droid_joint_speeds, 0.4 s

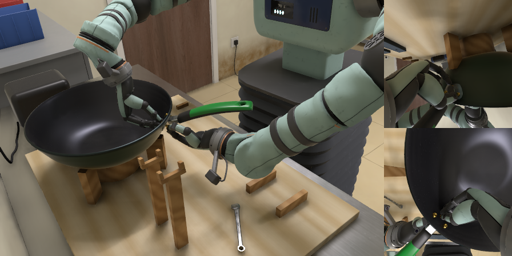R joints 74 38 -61 73 134 -103 132, 498 -48 1006, -51 72 -47, 30 -36 -88, 0, tips 11 38 103, 18 44 105, 4 44 105. L joints 83 39 -117 91 -91 -55 55, 483 -34 994, 49 -73 49, 34 67 66, 0, tips 16 -29 91, 17 -45 92, 6 -38 54. Torso joints 302. Base. Camera 831 484 1397, -52 -65 -56, -75 66 -7

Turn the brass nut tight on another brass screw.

[0.00, 0.00, 0.00, 0.00, 0.00, 0.00, 0.00, 1.00, 0.000, 0.000, 0.000, 0.000, 0.000, 0.000, 0.000, 0.000, 0.000, -0.04, -0.05, 0.01, -0.19, -0.23, -0.31, 0.93, 0.93, -0.001, 0.015, 0.000, 0.002, -0.018, 0.001, 0.000, 0.001, 0.005, 0.000, 0.000, 0.000, 0.000]
